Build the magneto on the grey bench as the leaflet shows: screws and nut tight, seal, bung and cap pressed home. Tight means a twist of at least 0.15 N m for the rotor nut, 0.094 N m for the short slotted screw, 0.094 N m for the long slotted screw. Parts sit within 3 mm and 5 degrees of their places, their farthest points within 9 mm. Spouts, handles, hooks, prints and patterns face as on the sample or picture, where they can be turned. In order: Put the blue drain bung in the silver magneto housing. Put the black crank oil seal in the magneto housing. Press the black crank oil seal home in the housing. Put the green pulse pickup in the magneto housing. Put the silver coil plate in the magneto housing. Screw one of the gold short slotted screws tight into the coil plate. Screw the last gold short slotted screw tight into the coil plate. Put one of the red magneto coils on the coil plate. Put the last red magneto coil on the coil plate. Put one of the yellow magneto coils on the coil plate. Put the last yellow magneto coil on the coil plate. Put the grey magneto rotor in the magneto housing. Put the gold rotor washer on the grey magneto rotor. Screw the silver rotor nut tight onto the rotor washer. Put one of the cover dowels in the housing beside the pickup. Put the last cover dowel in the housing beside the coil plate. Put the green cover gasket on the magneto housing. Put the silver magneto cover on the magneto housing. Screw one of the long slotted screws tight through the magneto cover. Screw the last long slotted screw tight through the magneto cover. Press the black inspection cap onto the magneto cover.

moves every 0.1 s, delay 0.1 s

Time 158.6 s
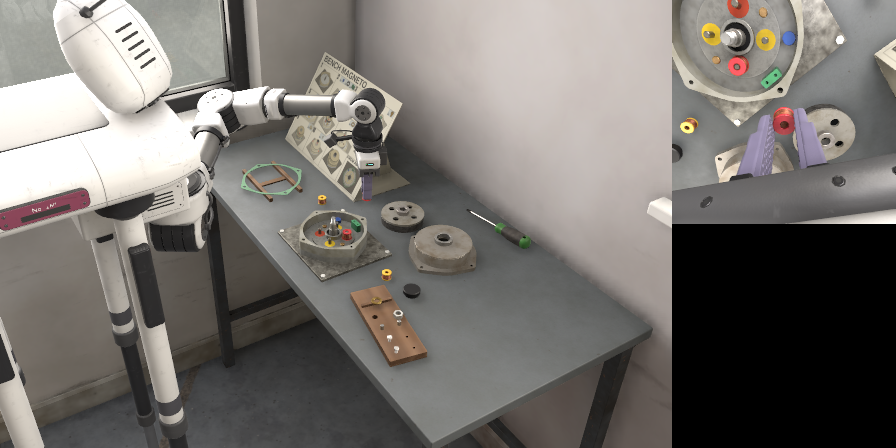C535 R515737619501600501494499600021e430694642

R448504482499511501500
R457512485499509500500
R467520489499506500500
R482525494499503501500
R494525498
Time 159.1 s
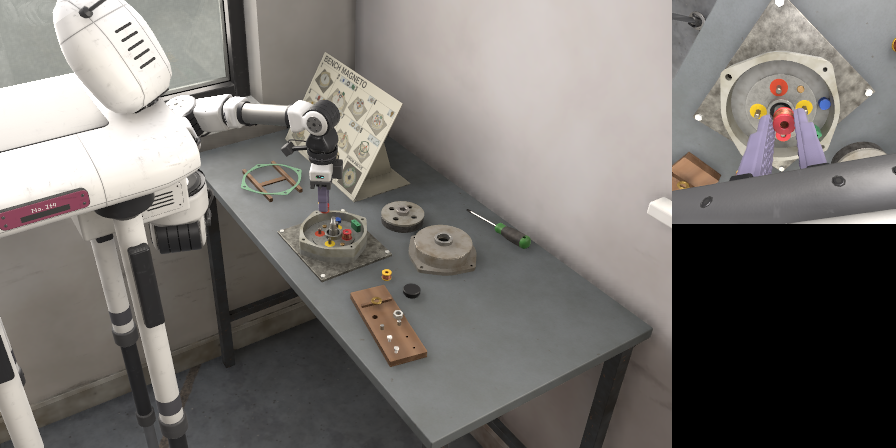C535 R491741611501600501510499599021e409699643

R500521499
R500515500
R499508500
hold
hold
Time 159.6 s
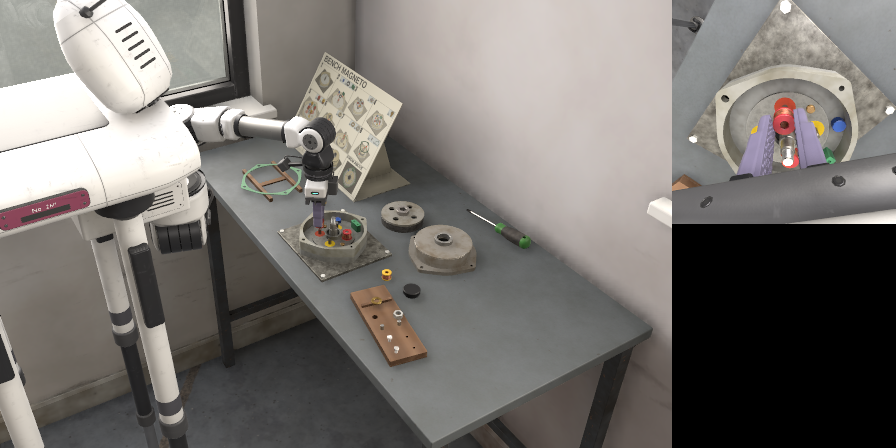C535 R490751611500600501511499599021e407704644

hold
R501501500
R501502501
R500505501
R500507500
R500509500
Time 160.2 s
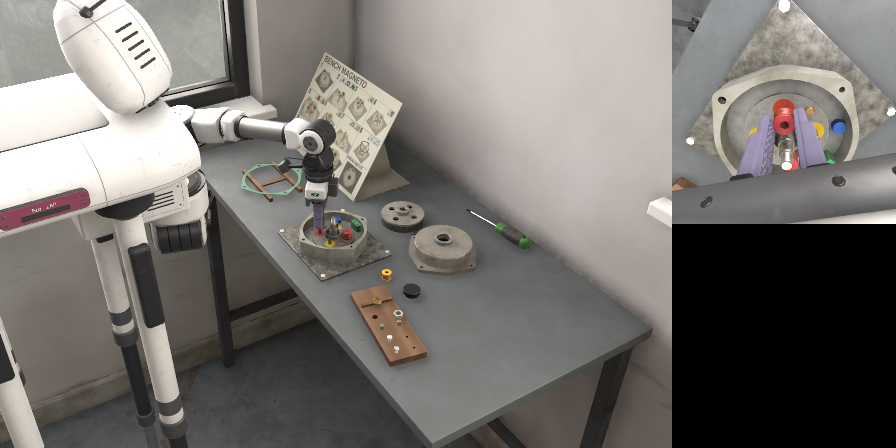C535 R490752611500600501511500599021e407705644

R500509500
R500508500
R500507500
hold
hold
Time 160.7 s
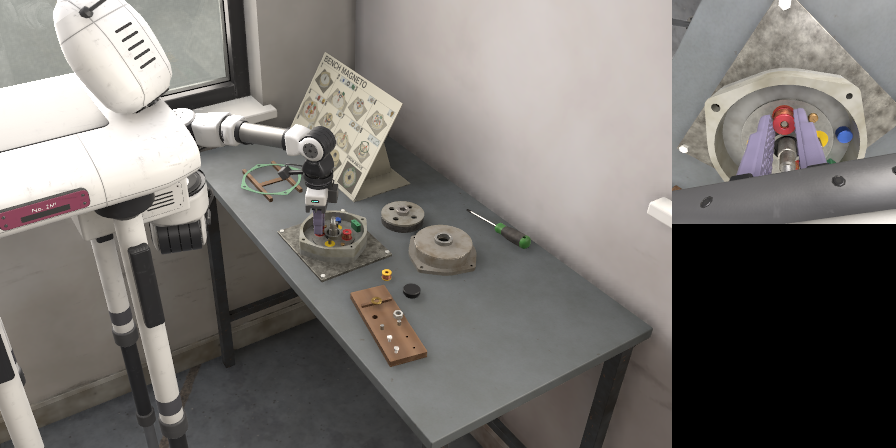C535 R490756611500600501511499599021e407707644

R500501500
hold
R500501500500500500510
R500501500500500500506
hold
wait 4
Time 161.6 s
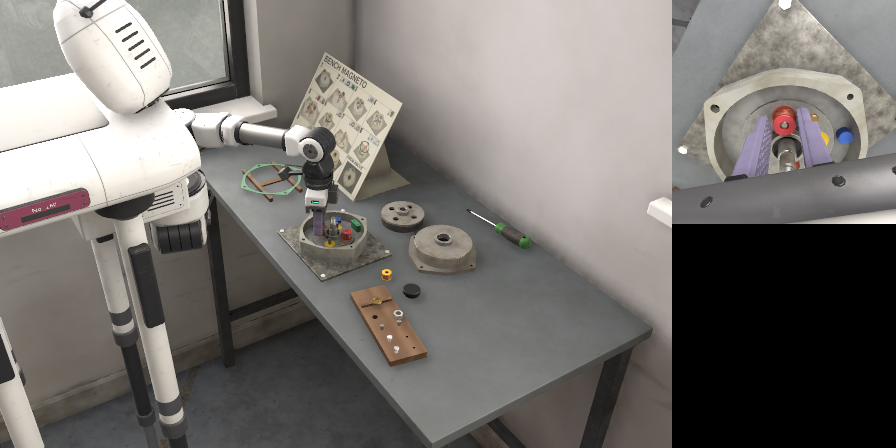C535 R490757611500600501511499599027e407707644

hold
R500493500
R500485500
R500473500
R501466503
R501466516500495500500
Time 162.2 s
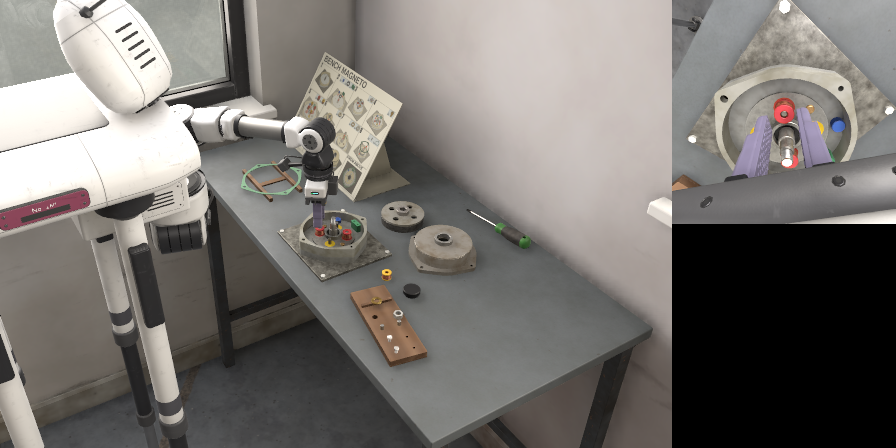C535 R490749611500600501511499599027e407704644

R500473531500489500506
R500484544500485500500
R501494551500483500500
R501499554500482500500
R500501553501482500500e494497498
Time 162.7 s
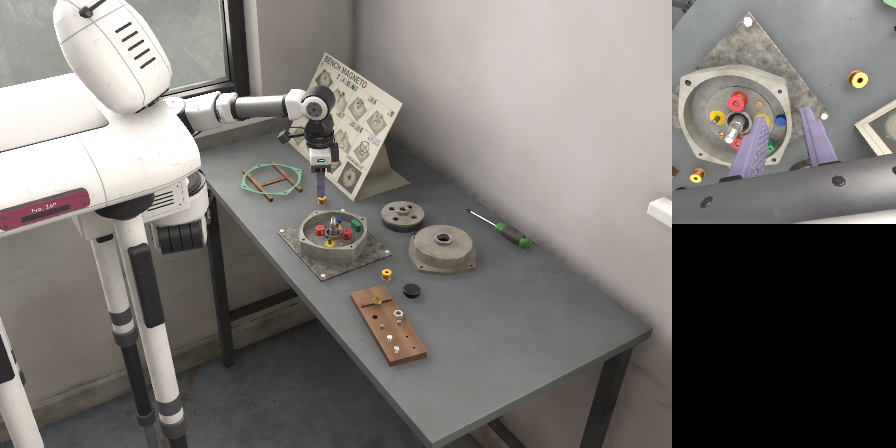C535 R490739630500600500489500599033e404699642

R500504549501483500500e496499499
R500509544501485500500e499502500
R501517534501488500500
R500523524501492500500
R500527514500495499500
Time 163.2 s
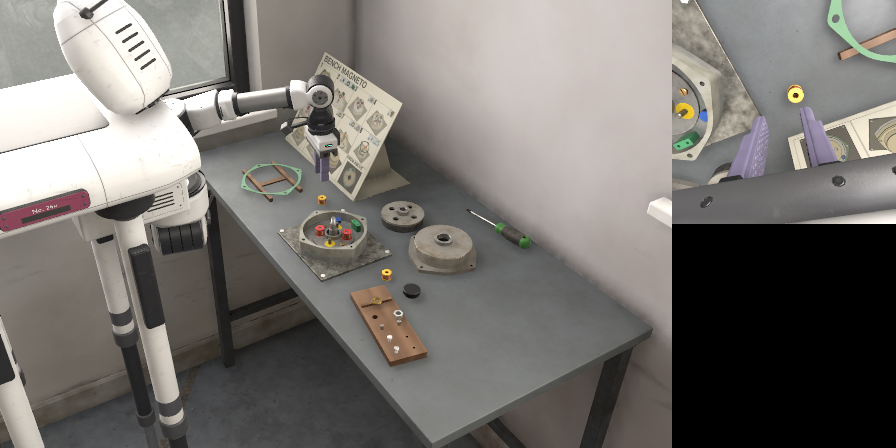C535 R491744652500600500463500593033e403700642

R500529507500497499500
R500526503
R500519500
R500509500
R500503500
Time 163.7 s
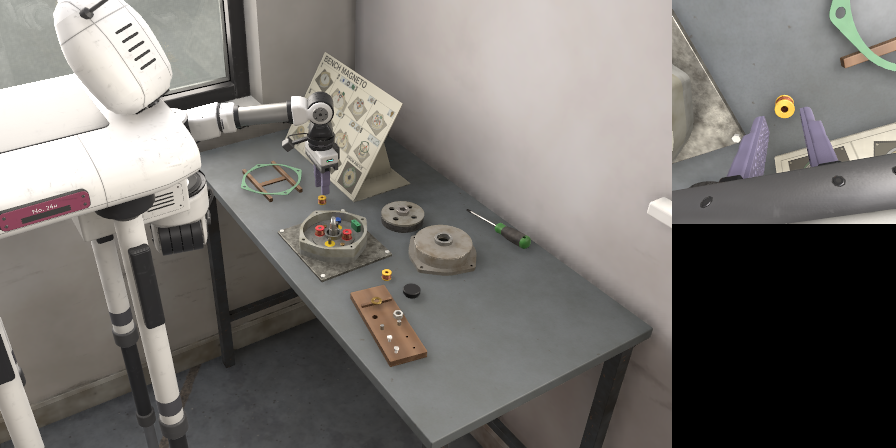C535 R491756655500600500460500592033e402707643

hold
hold
R500504500
R500509500
R499513500
R499513500
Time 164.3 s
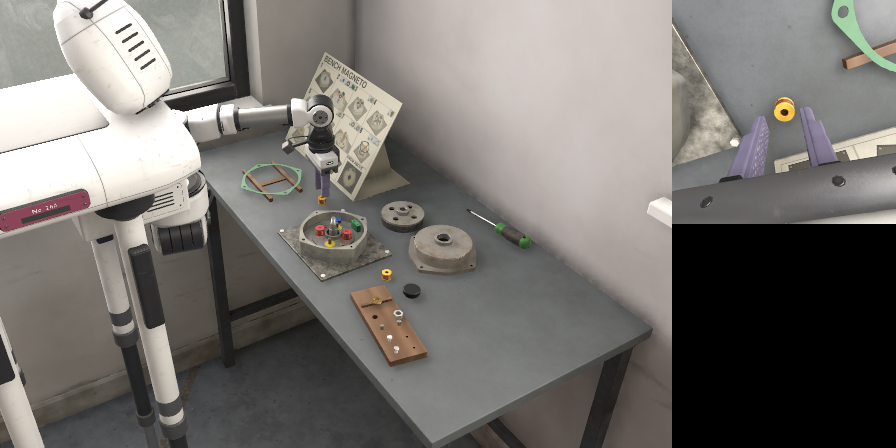C535 R490758655500600501460500592033e402708643

R500511500
R500509500
R500505500
R500502500
hold
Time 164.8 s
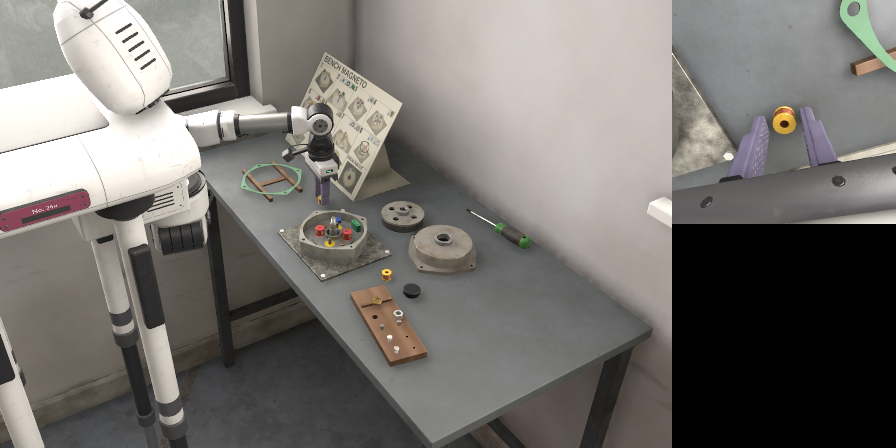C535 R490763655500600500460500592033e401710643

R500500500500500501467
hold
hold
hold
R500500500
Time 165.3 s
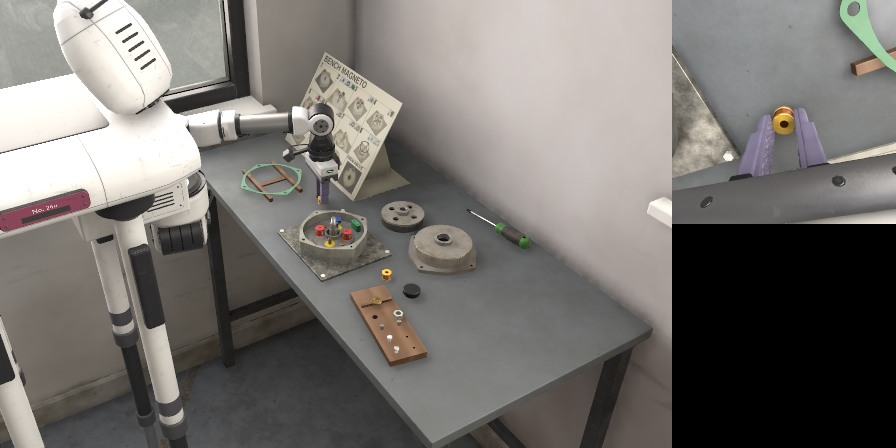C535 R490763655500600501460499592021e402710643

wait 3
R500495500
R500488500
R500475500
R500463499
R501453493500497500500
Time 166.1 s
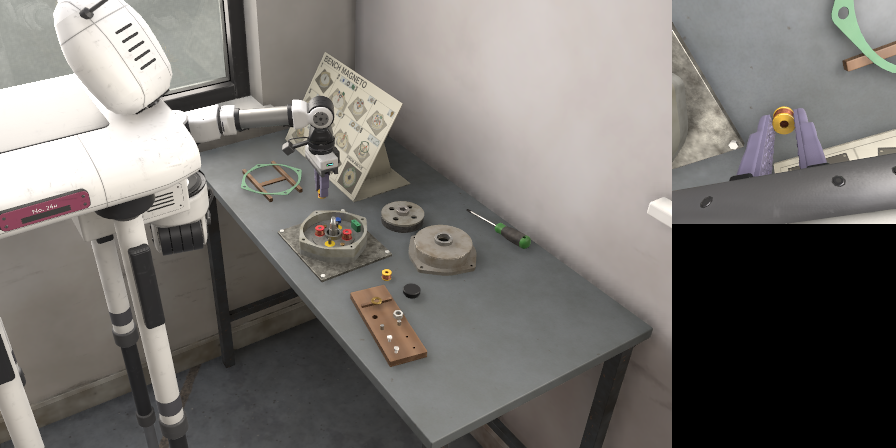C535 R490756655500600501460499592021e402708643

R502451485500494500500
R504462469500488500500
R505476455500482500500
R506489446499478500500
R506496444499476500500
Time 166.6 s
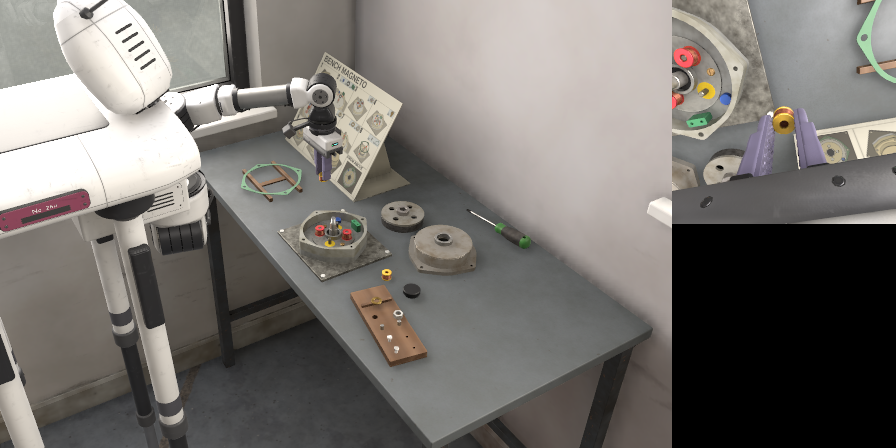C535 R492737641500600502442499582021e403696642

R507500443499476500500
R507501442499476500500
R506502444499477500500
R506504447499478500500
R505512457499482499500
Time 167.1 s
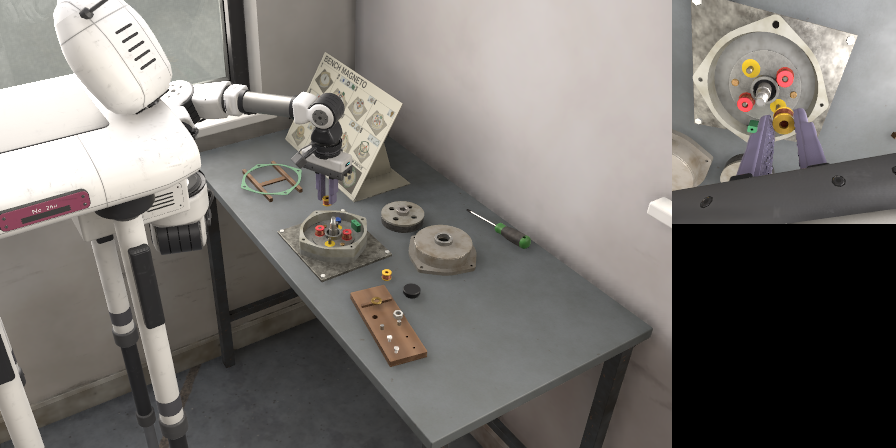C535 R495738612499600501414499551021e410688641

R504520468500486499500
R502524483
R501524494
R500521499499500500500
R500515500
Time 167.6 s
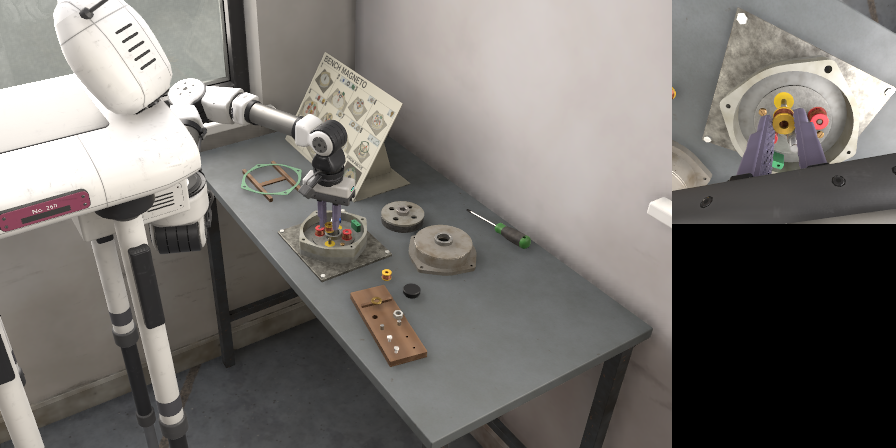C535 R496748601500600501407500537021e416687641

R500508500
hold
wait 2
R500501501
R500502501
R500505500
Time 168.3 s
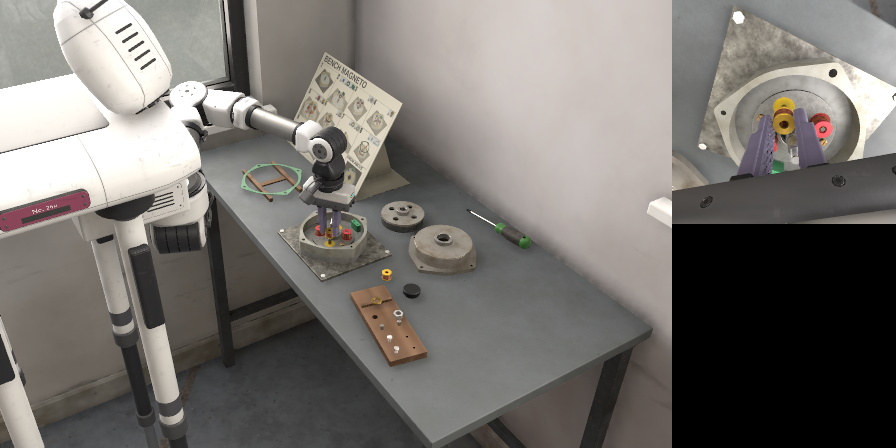C535 R496751601500600501407500537021e416689641

R500507500
R500509500
R500509500
R500509500
R500507500
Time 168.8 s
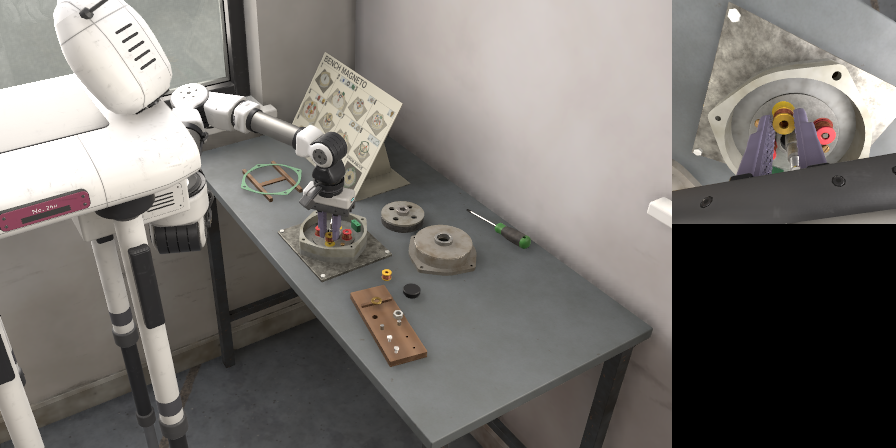C535 R496755601500600501407500537021e417691642

R500504500
hold
hold
R499501500500499501510
R499501500500499501506
R500501500500500500500
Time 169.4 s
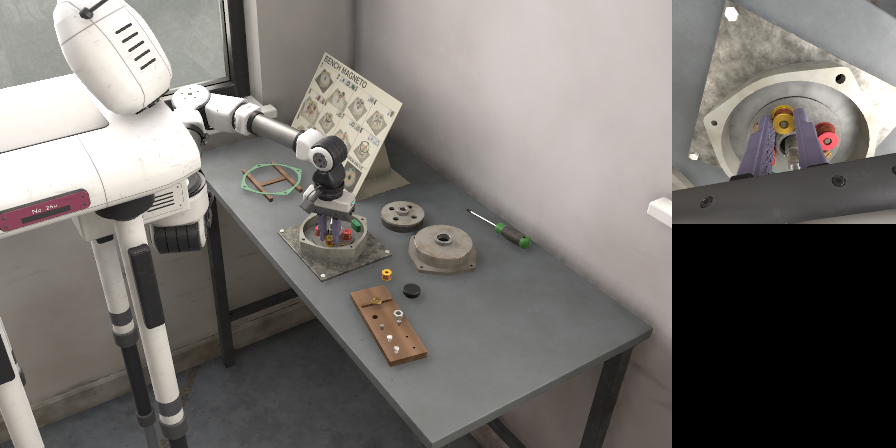C535 R496756601500600501407499536021e417691642

hold
hold
hold
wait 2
R500493500
R500484500
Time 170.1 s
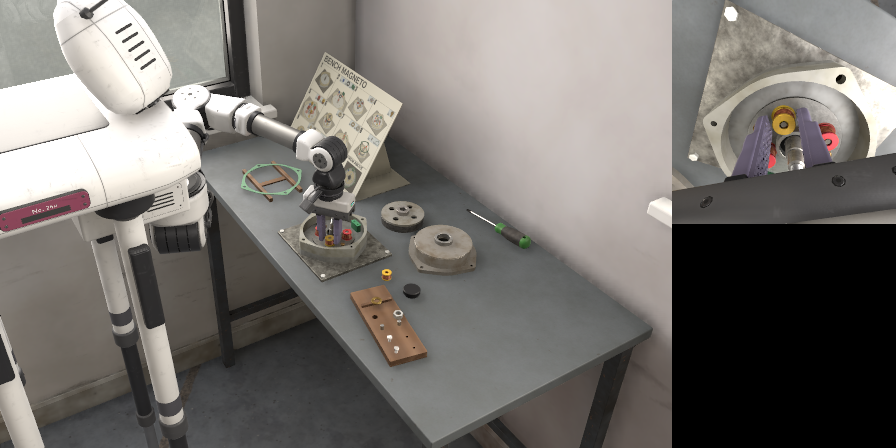C535 R496757601500600501407500536027e417691642

R500473500
R503465498
R515466490e517479494
R530474479500500500505e538482494
R541486471e556501498
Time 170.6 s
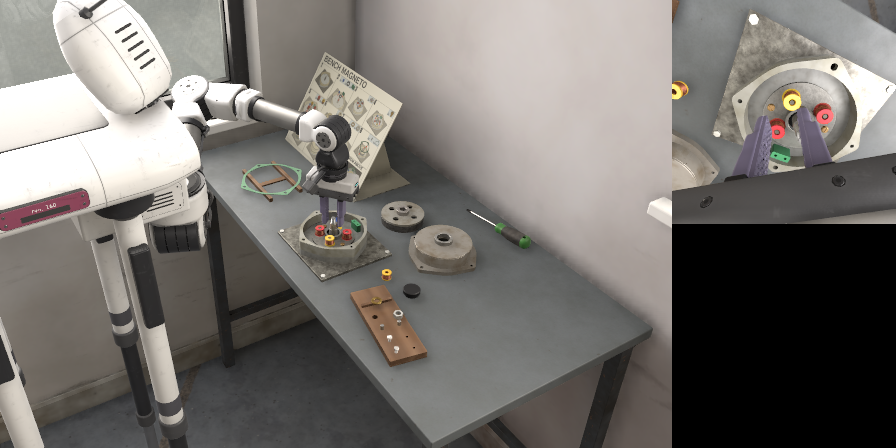C535 R500742598500600501407500536027e419685640

R546495467e562508496
R546502466e562504489
R544505468
R536512474
R527520481
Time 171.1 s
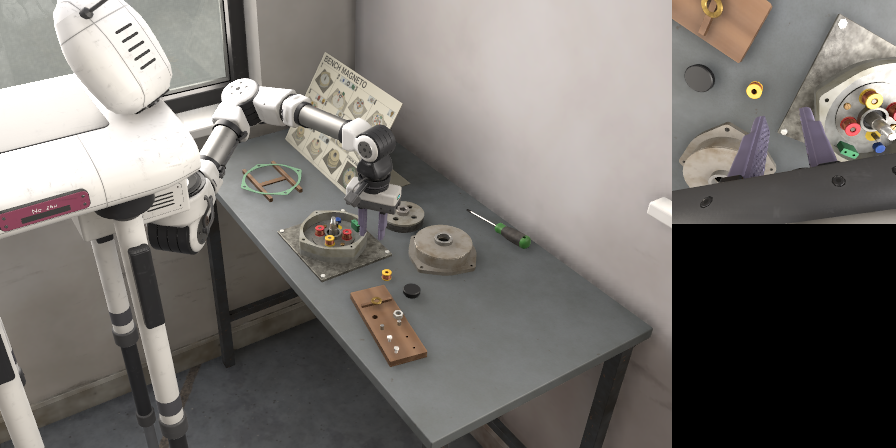C535 R522741581499600501407499536032e448685635

R517528489
R510531493
R504528497
R501521499
R499511500
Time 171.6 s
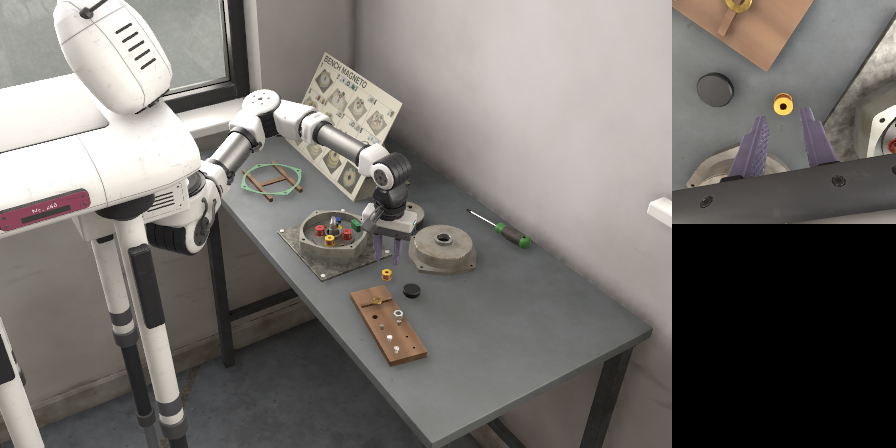C535 R529754577500600501407499536032e459690633

hold
hold
R500500501
hold
hold
R500504499
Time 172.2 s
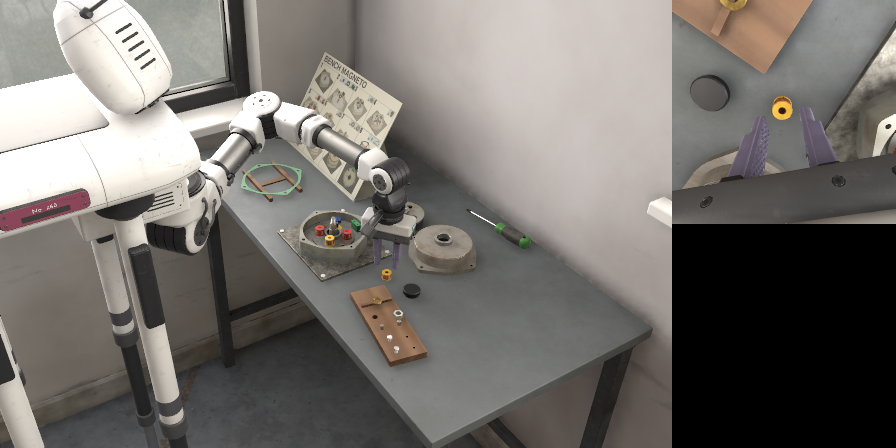C535 R529756577500600501407500536032e459692633

R501509499
R501513499
R500513499
R500511499
R500509500
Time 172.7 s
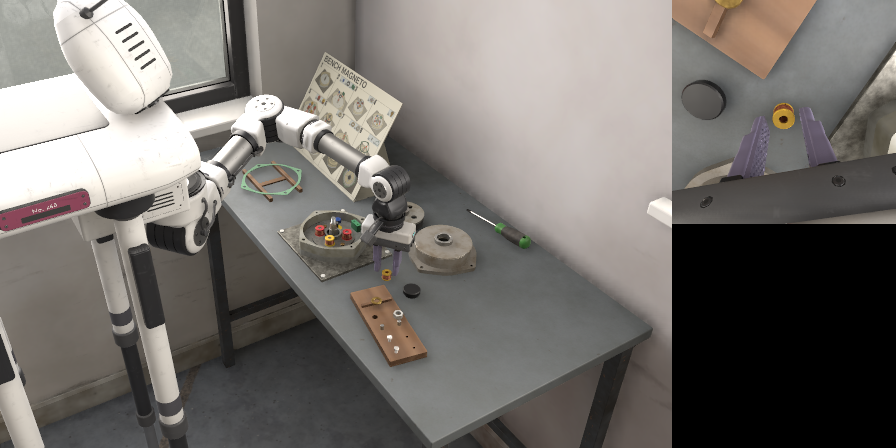C535 R529761576500600501407500536032e460694633

hold
hold
R500500500
R500501500500500500468
hold
R500500500
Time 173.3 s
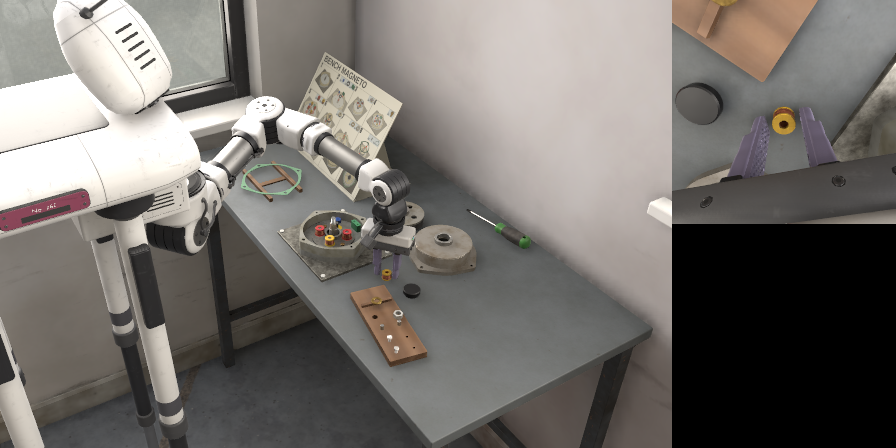C535 R529763577500600501407500536032e460695633

hold
hold
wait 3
R500495500
R500489500
R500476500
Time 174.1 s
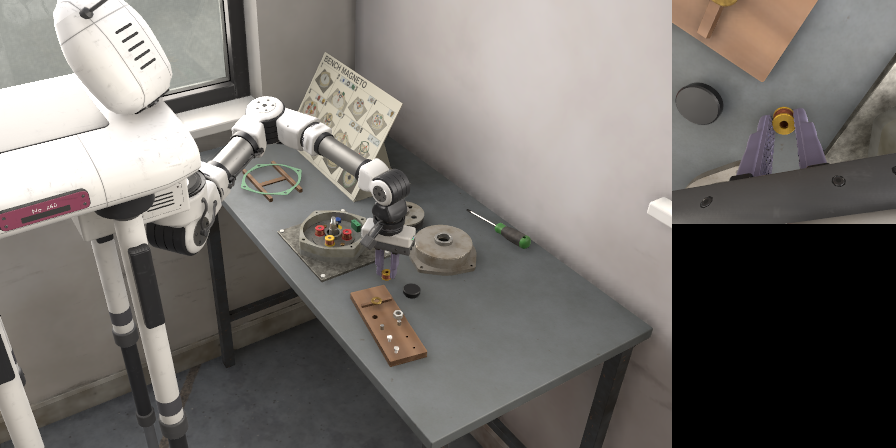C535 R529763576500600501407500536021e460695633

R500465501
R498456504
R494453509
R485461520
R477473532
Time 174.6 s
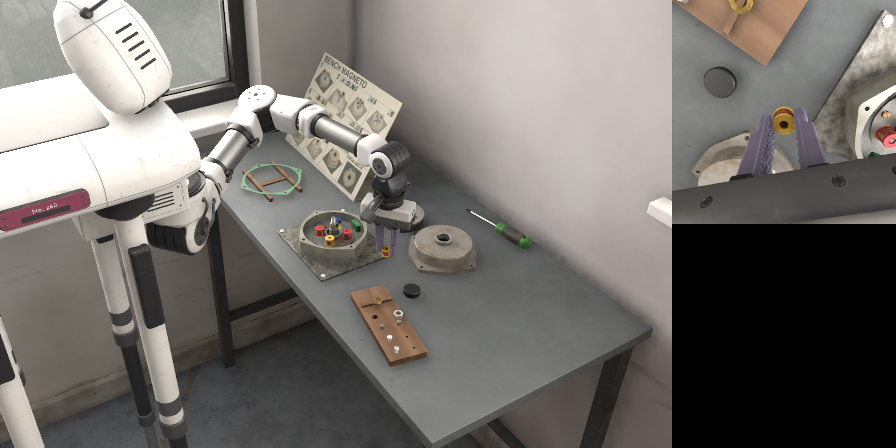C535 R528745578500600501407500536021e457686633

R471487540
R469495543
R468500543500500501500
R469500543
R470502542
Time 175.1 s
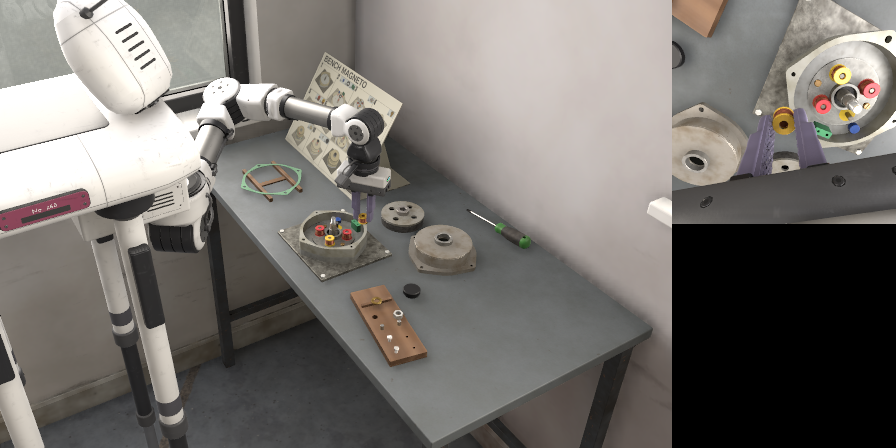C535 R514737598500600500407500536021e435686639

R472504539
R477511532
R483519524
R491524513
R497525505
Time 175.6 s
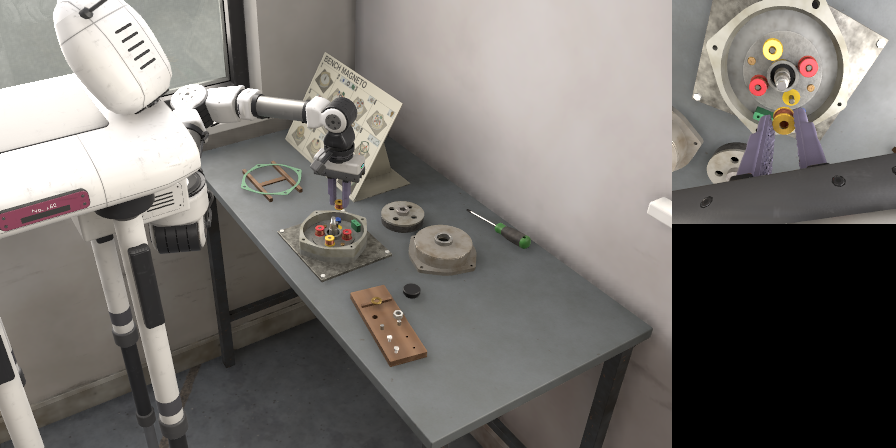C535 R501742616500600500407500536021e416692642

R500521500
R500515499
R500508500
hold
hold
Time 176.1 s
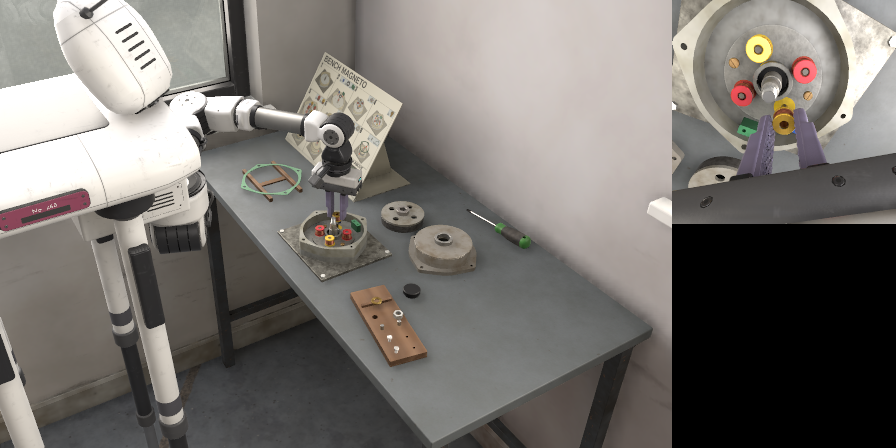C535 R500751617500600501407499536021e415696643

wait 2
R500500500
R499502500
R499505500
R500507500
R500509500
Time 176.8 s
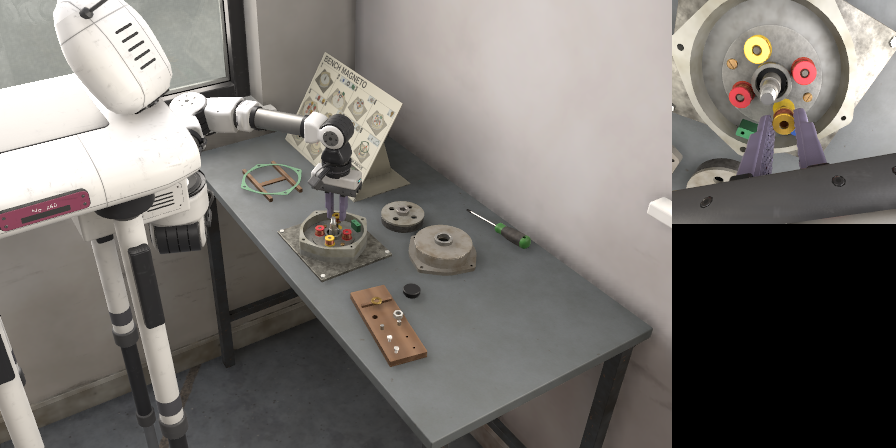C535 R500752617500600501407499536021e415697643

R500509500
R500508500
R500507500
hold
hold
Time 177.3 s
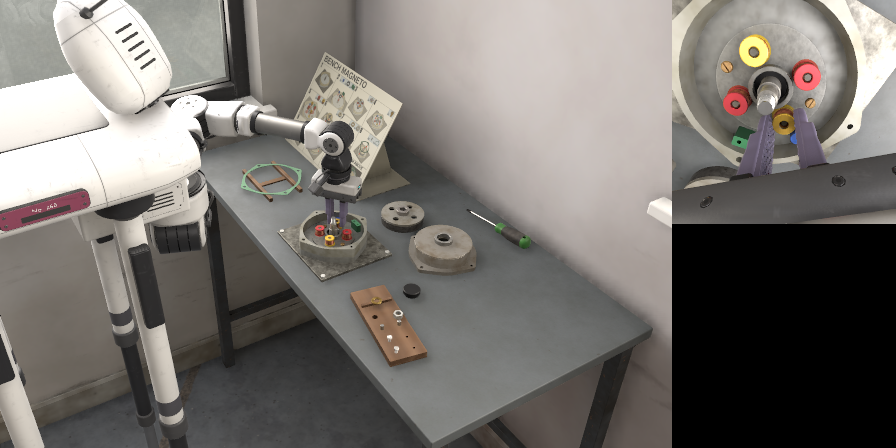C535 R500756617500600501407499536021e415699644

hold
R500500500500500500510
R500500500500500500506
hold
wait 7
R500493500
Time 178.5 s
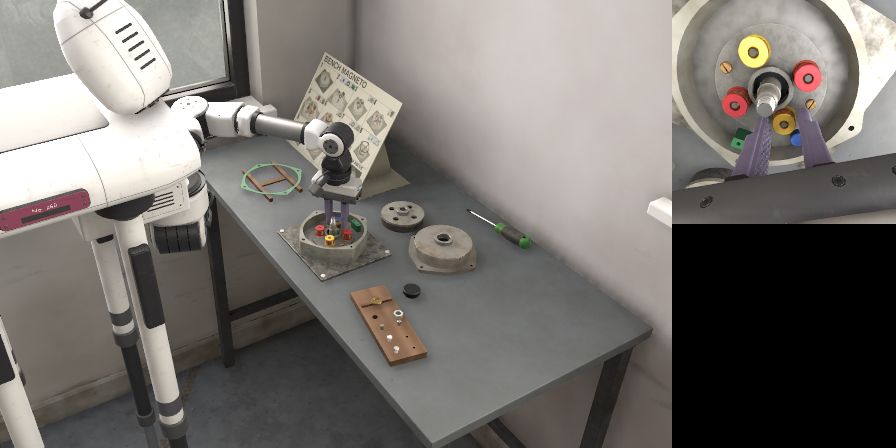C535 R500757617500600501407499536027e415699644

R500485500
R500473500
R503465501
R516465507
R532472514500501500517
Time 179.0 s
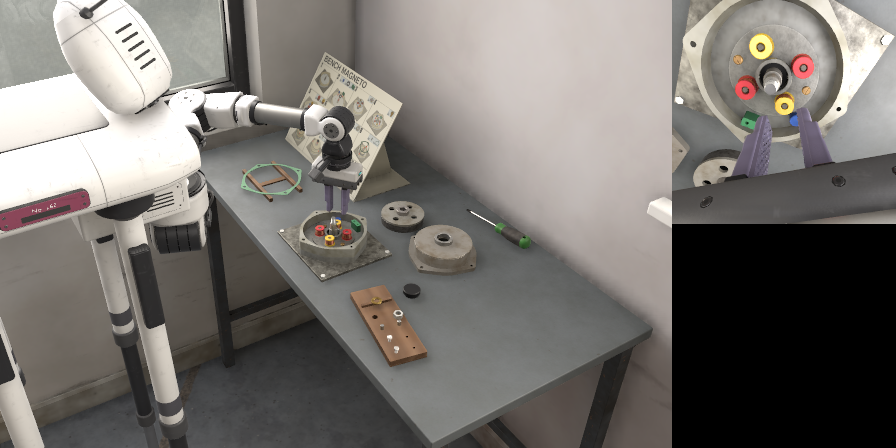C535 R501745617500600501407499536027e415694643

R545484519
R551494522
R553499523
R553501523
R548506520
